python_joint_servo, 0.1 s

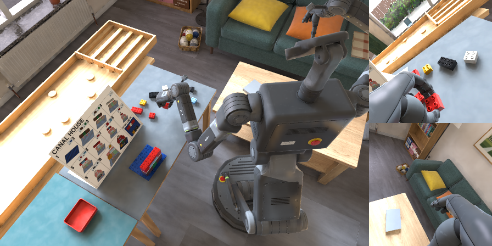R joints 100 47 -65 114 -106 101 -119, 453 -183 421, 0 0 -100, 100 0 0, 96, tips 15 -12 123, 21 106 124, 4 106 125, -13 107 122, -28 104 102. L joints -4 23 27 115 -1 -92 43, 330 521 67, 0 0 -100, -43 -90 0, 25, tips 15 -28 124, 23 -68 125, 6 -68 125, -10 -40 61, -21 -40 55. Torso joints 313. Base. Camera -509 416 1207, 53 1 -85, -5 -100 -4
right.servo_j([1.752, 0.819, -1.131, 1.984, -1.847, 1.757, -2.074])
right.gripper.move(0.096)
right.move_thumb(0.015, -0.012, 0.123)
right.move_index(0.021, 0.106, 0.124)
right.move_middle(0.004, 0.106, 0.125)
right.move_ring(-0.013, 0.107, 0.122)
right.move_little(-0.028, 0.104, 0.102)
left.servo_j([-0.072, 0.398, 0.474, 2.015, -0.026, -1.613, 0.752])
left.gripper.move(0.025)
left.move_thumb(0.015, -0.028, 0.124)
left.move_index(0.023, -0.068, 0.125)
left.move_middle(0.006, -0.068, 0.125)
left.move_ring(-0.010, -0.040, 0.061)
left.move_little(-0.021, -0.040, 0.055)
torso.move(0.313)
base.move(0.000, 0.000, 0.000)

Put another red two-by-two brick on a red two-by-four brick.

left.servo_j([-0.180, 0.418, 0.635, 2.155, 0.099, -1.671, 0.666])
left.gripper.move(0.011)
left.move_thumb(0.020, -0.065, 0.106)
left.move_index(0.021, -0.046, 0.117)
left.move_middle(0.005, -0.048, 0.117)
left.move_ring(-0.010, -0.041, 0.058)
left.move_little(-0.021, -0.040, 0.053)
